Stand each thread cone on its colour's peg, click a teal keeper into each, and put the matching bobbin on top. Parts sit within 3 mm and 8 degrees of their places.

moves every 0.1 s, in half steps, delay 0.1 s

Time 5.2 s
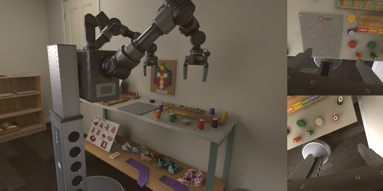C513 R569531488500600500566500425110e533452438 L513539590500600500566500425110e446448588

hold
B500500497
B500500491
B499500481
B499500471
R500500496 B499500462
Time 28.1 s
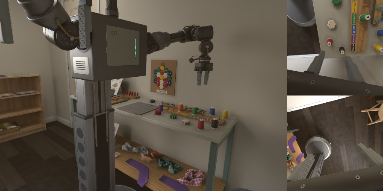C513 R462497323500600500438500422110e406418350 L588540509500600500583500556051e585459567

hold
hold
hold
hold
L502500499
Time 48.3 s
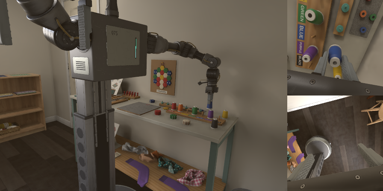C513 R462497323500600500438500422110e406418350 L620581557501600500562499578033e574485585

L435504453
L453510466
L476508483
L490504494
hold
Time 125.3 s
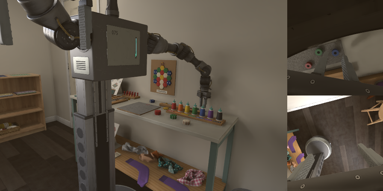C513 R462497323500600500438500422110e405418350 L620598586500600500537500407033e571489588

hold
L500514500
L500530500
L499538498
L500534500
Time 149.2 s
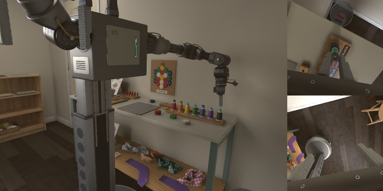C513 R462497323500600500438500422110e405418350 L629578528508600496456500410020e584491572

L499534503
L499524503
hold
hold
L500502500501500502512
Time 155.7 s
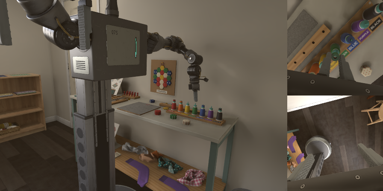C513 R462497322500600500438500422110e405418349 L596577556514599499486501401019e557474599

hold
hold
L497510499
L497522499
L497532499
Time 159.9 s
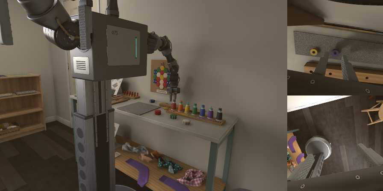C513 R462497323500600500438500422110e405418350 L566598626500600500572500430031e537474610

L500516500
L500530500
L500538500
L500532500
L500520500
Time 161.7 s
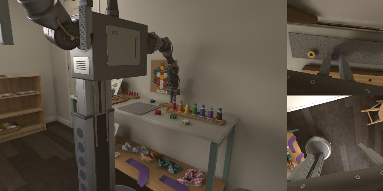C513 R462497323500600500438500422110e405418350 L567599625500600500567500426020e538474609

L554446404500540500500
L561462396500542500500
L565476390498542501500
L563480391498542501500
L563482391500540500500
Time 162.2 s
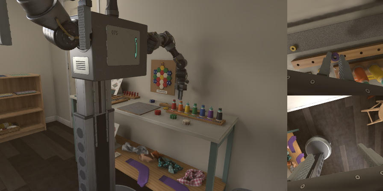C513 R462497322500600500438500422110e405418350 L579586604500600500540500408020e542466607

L561480392500540500500
L563482391500540500500
L563482391500540500500
L564482393500540500500
L562482394500540500500
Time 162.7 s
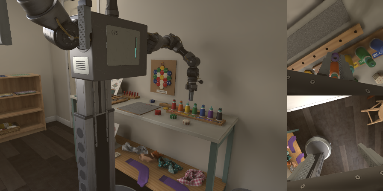C513 R462497323500600500438500422110e405418350 L594582577500600500506500400020e554472601

L563482391500540500500
L561482392500540500500
L562484394500540500500
L559486397500538500500
L552496413500532500500
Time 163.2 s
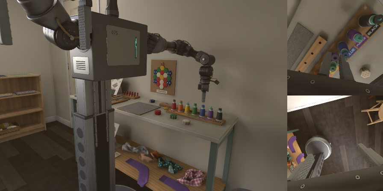C513 R462497323500600500438500422110e405418350 L610577551500600500472500404020e570484589

L537504436500524500500e541526449
L518508466500514500500e525510469
L507502487
L500500500
hold
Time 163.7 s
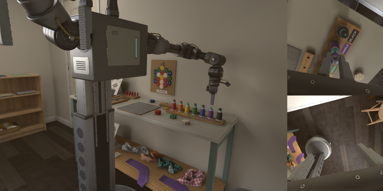C513 R462497322500600500438500422110e405418350 L618577537500600500455500410020e579490579

hold
L500512500
L498522501
L498532501
L499534503
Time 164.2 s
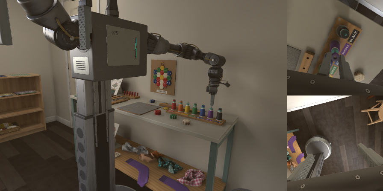C513 R462497322500600500438500422110e405418350 L618579537500600500456500410020e579490578

L500524500
hold
hold
hold
L500500500500500500512
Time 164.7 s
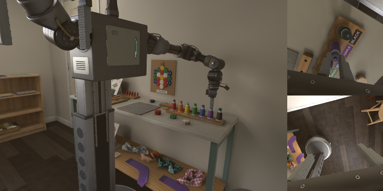C513 R462497323500600500438500422110e405418350 L618584537500600500456500410020e580492578

hold
hold
hold
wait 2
L499472503500496500500
L495448507500494500500
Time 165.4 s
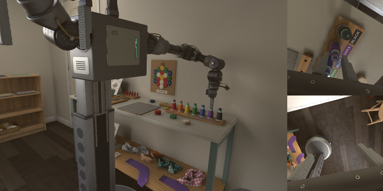C513 R462497323500600500438500422110e405418350 L618584537500600500456500410032e580492578

L483448524500490500500
L467472549500486500500
L451496575500482500500
L441512591500478500500
L434518599500476500500
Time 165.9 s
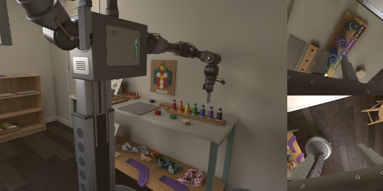C513 R462497322500600500438500422110e406418350 L612576546500600500464500407032e573486586

L434518599500476500500
L434518599500478500500
L434518599500478500500
L434518599500478500500e440458536
L434518599500476500500e437464535
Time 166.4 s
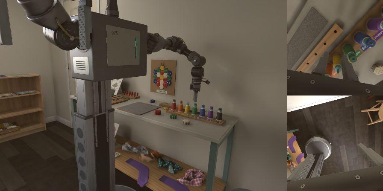C513 R462497323500600500438500422110e405418350 L596581570500600501483501401032e557474599

L436518598498476501500
L436518598498476501500
L436518598500478500500
L436516598502478499500
L434518599500478500500
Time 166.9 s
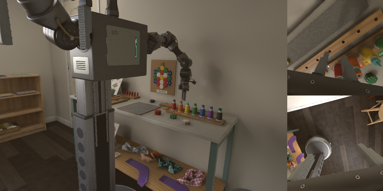C513 R462497323500600500438500422110e405418350 L580585594500600500503500400032e544466606

L435518601500476500500
L435518601500476500500e461502516
L436518598500478500500
L435518597500478500500
L436522594500478500500
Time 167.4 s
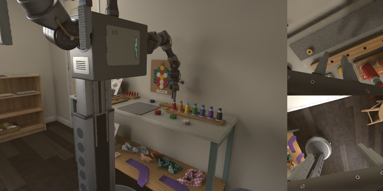C513 R462497323500600500438500422110e405418350 L564590619500600500523500403032e535465609

L452532572502480499500
L468542548502484499500
L487532523
hold
hold
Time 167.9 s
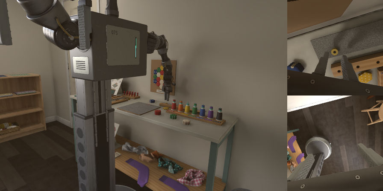C513 R462497323500600500438500422110e405418349 L554597634500600500537500407032e531472611

L499498498500500500500
hold
L500500500
L503510501
L503524501e493526504
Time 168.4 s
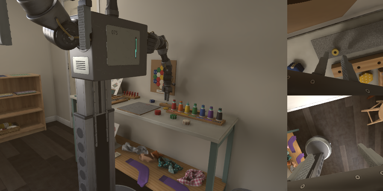C513 R462497323500600500438500422110e405418350 L553597634500600500537500407032e531472611

L502532499e470544511
L498534501e451558514
L497526499e456550511
L497516499
hold
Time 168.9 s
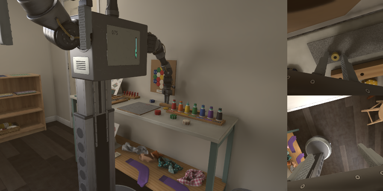C513 R462497323500600500438500422110e405418350 L554604634500600500537500407032e524482613

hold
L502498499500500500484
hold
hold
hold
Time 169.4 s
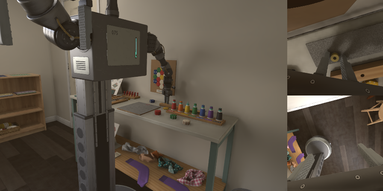C513 R462497323500600500438500422110e405418350 L554605634500600500537500407020e523483613

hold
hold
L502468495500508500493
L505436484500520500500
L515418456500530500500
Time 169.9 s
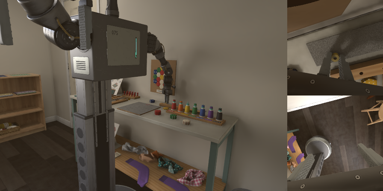C513 R462497323500600500438500422110e405418350 L554601634500600500534500406019e523482614

L530424428500536500504
L541440405500538500500
L547456395500540500500
L550468388498540501500
L550474388498540501500
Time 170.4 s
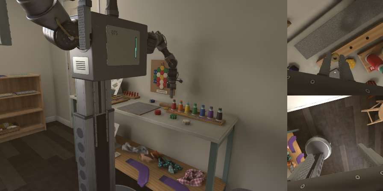C513 R462497322500600500438500422110e405418350 L562586614500600501504500400019e525466612

L549476389500538500500e539498489
L548476388500538500500e544506489
L548476388500538500500e551512485
L548476388498538501500e558516481
L549480389500538500500e564524476
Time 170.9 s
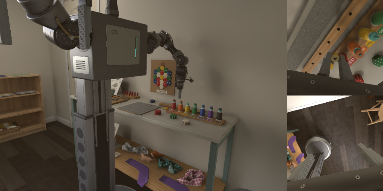C513 R462497323500600500438500422110e405418349 L574580587500600500471500404019e536465609

L548480392500538500500e564528476
L537492411500532500500
L529500433500524500500
L516506465
L504502487500504500500
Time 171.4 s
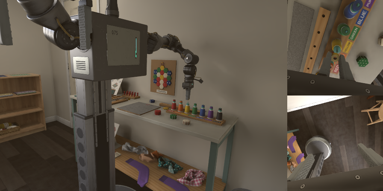C513 R462497322500600500438500422110e405418350 L584577565500600500447500415019e551471603

L500500500
hold
hold
hold
L500512500
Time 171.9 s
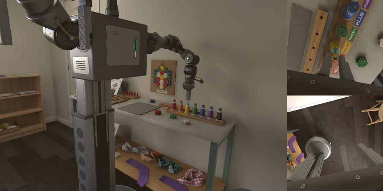C513 R462497323500600500438500422110e405418350 L584577565500600500447500415019e552472602

L500524500
L500534500
L500534500
L499522498
hold
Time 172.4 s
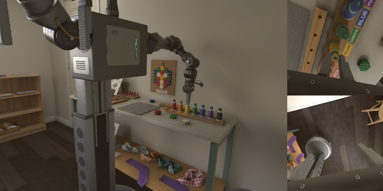C513 R462497323500600500438500422110e405418350 L584584565500600500447500415019e555474601

L500502500
hold
hold
L500502500500500500512
hold
hold
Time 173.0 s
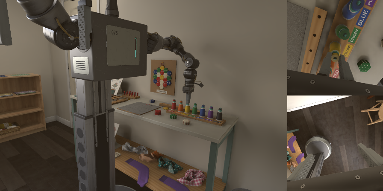C513 R462497323500600500438500422110e405418350 L584584565500600500447500415021e555474601

hold
hold
hold
L500478500500502500539
L500456496500506500500
L500446473500512500500
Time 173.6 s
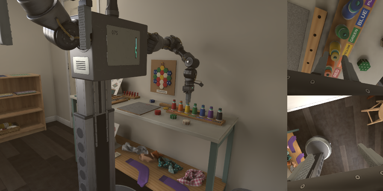C513 R462497323500600500438500422110e405418350 L584582565500600500446500416041e555474601

L497452445500518500500
L495462417500524500500
L496470401500526500500
L497478394501528502500
L496480392501528502500
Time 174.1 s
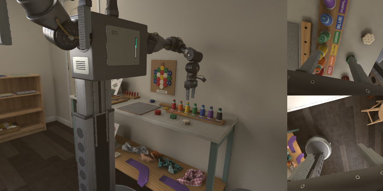C513 R462497323500600500438500422110e405418350 L583572548501600500432501426070e559476598

L494482393498528501500
L495482395498526501500
Re500500500 L496486410500522500500e568524427
L497488425500518500500e559504431
L498488436500516500500e550490436
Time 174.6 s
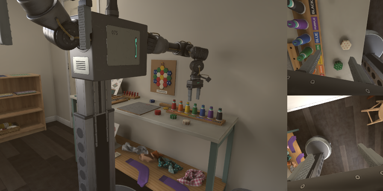C513 R462497323500600500438500422110e405418350 L582568524500600500418500443070e576486583

L495488437500516500500e547488435
L495490437500516500500e546486431
L498492452500514500500e533486447
L500496473e517494471
hold
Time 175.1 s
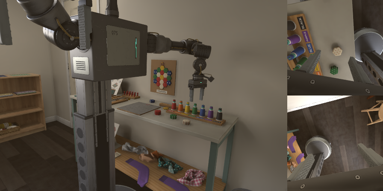C513 R462497322500600500438500422110e405418350 L582565509500600500412500453070e587483567

hold
hold
hold
hold
hold
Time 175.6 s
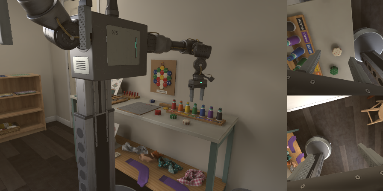C513 R462497323500600500438500422110e405418350 L582565509500600500411500454070e588483566

hold
hold
hold
hold
hold
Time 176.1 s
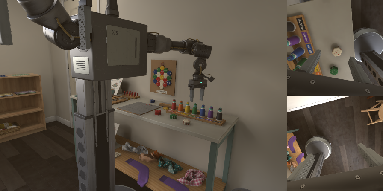C513 R462497323500600500438500422110e405418350 L582565509500600500411500454070e588483566

hold
hold
hold
hold
hold
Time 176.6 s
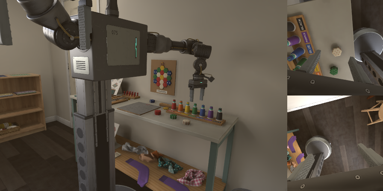C513 R462497322500600500438500422110e405418350 L582565509500600500411500454070e588483566

done
